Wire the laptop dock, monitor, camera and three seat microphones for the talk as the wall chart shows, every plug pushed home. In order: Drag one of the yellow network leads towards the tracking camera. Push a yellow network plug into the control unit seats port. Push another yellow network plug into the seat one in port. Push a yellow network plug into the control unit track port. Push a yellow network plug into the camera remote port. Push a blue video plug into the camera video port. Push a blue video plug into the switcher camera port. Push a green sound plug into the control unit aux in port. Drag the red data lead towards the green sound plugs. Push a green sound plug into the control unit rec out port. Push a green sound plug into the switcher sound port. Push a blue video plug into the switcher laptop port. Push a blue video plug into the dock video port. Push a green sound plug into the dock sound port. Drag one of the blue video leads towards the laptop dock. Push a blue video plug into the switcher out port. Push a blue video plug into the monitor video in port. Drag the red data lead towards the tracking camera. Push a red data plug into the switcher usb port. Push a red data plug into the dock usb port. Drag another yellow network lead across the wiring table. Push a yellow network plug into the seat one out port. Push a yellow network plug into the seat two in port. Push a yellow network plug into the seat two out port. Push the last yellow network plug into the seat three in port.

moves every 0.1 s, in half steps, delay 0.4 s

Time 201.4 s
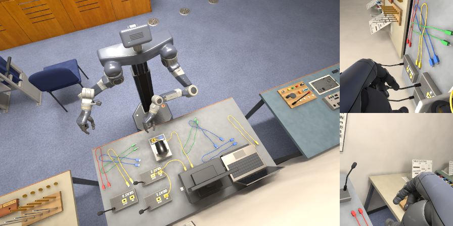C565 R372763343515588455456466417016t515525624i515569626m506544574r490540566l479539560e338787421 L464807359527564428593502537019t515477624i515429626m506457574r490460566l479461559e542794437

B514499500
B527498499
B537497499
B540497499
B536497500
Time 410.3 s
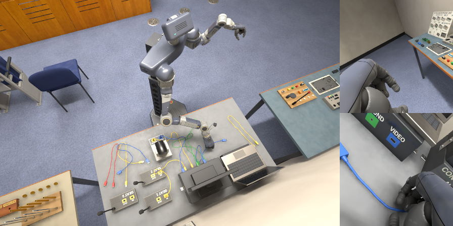C565 R584867348500600500551500414012t517528608i518566608m506544570r490541562l478539557e493800378 L645751540542588480413534464013t515473624i515433625m506457574r490460566l478461560e578783571

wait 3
R497484500
R497460500
R498440499
R498432499e495482481
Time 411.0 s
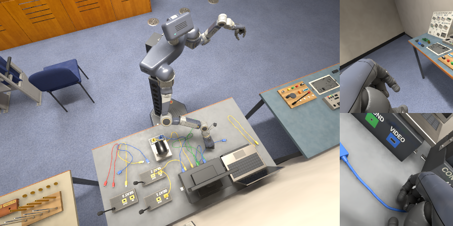C565 R584867348500600500551500414018t517524607i517570608m506544575r490540566l478539560e493800378 L645751540542588480413534464013t515473624i515433625m506457574r490460566l478461560e578783571

R497434500e496480479
R497440500e498484483
R497458500e501488488
R499482502
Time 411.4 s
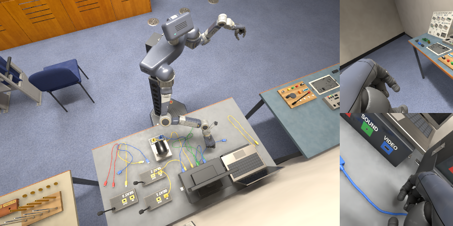C565 R584855347500600500551500414018t517524607i517570608m506544575r490540566l478539560e491798376 L645751540542588480413534464013t515473624i515433625m506457574r490460566l478461560e578783571

hold
hold
hold
Rt500500501i499501502
